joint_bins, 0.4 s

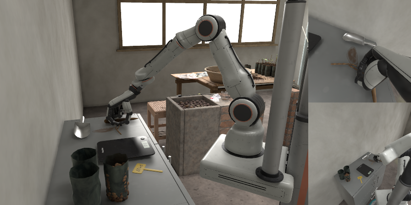R joints 5 23 107 -116 -39 118, 660 74 797, -8 15 -99, 88 47 0, 0, tips 25 55 154, 27 74 156, 9 62 92, -14 58 82, -31 59 74. Torso joints 384. Camera -86 990 1297, 48 -82 -30, -87 -50 -1

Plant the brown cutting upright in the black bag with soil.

128 126 127 125 126 133 0 128 128 128 128 128 128 128 130 127 128 129 127 128 128 127 128
